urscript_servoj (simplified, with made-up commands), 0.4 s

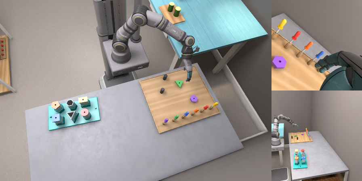R joints -68 20 -11 97 -47 57 97, 406 338 996, 14 -1 -99, 96 -25 14, 77, tips 12 -5 104, 20 84 105, 5 84 105. Torso joints 516. Base. Camera 822 -198 1988, -38 17 -91, 33 94 4
servoj([-1.1814, 0.3428, -0.1923, 1.6845, -0.8235, 0.9951, 1.6941])
rq_move(12)
set_thumb([0.012, -0.005, 0.104])
set_index([0.020, 0.084, 0.105])
set_middle([0.005, 0.084, 0.105])
set_torso([0.516])
set_base([0.000, 0.000, 0.0000])

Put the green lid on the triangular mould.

servoj([-1.0068, 0.4451, -0.0143, 1.6503, -0.7572, 1.0062, 1.7118])
set_base([0.000, 0.000, -0.0001])
